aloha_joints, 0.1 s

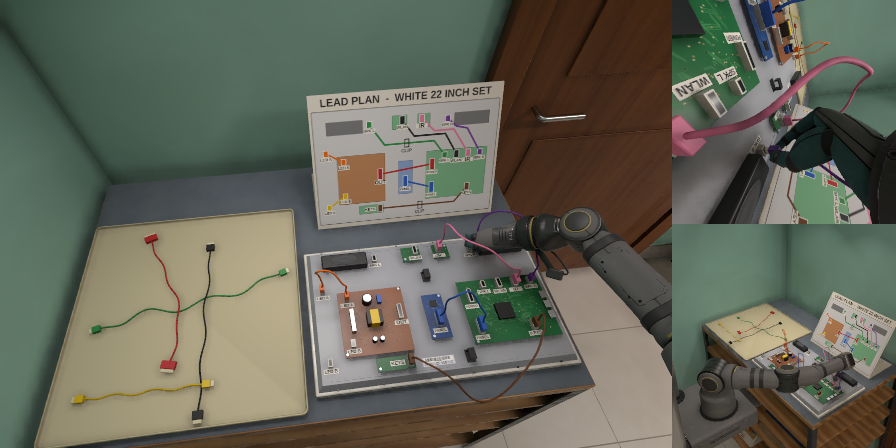R joints 51 87 73 57 -29 51 -113, 650 -71 900, 51 5 -86, 7 99 9, 0, tips 13 32 104, 13 48 105, 5 38 53. Torso joints 587. Base. Camera 229 274 1601, 58 -7 -81, -12 -99 0
[0.882, 1.511, 1.281, 1.003, -0.498, 0.896, -1.974, 0.00, 0.013, 0.032, 0.104, 0.013, 0.048, 0.105, 0.005, 0.038, 0.053, 0.587, 0.000, 0.000, 0.000]

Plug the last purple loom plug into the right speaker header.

[0.887, 1.520, 1.281, 1.007, -0.495, 0.885, -1.976, 0.00, 0.014, 0.045, 0.099, 0.016, 0.034, 0.099, 0.005, 0.038, 0.052, 0.587, 0.000, 0.000, 0.000]
